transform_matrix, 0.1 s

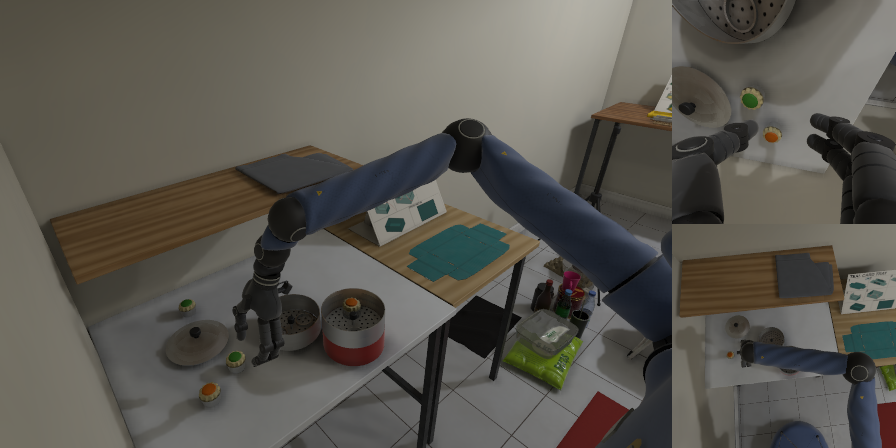R 836 180 136, 13 27 -95, -99 7 -11, 66, tips 0 -45 176, 15 44 178, -15 43 178. Base. Camera 198 529 851, 61 -62 -49, -73 -68 -3
matrix: -0.038 -0.991 0.128 0.836 -0.959 0.072 0.274 0.180 -0.281 -0.113 -0.953 0.136; gripper: 0.066; thumb: 0.000 -0.045 0.176; index: 0.015 0.044 0.178; middle: -0.015 0.043 0.178
base: 0.000 0.000 0.000

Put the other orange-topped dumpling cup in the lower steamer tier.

matrix: -0.127 -0.982 0.138 0.851 -0.903 0.172 0.394 0.214 -0.410 -0.074 -0.909 0.111
